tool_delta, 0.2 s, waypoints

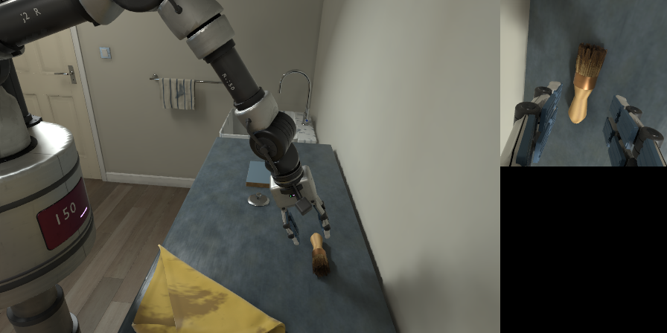R 151 451 569, 39 91 10, -92 38 9, 56. Camera 543, 2 46 89, 100 -3 0

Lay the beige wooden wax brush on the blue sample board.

R500499518
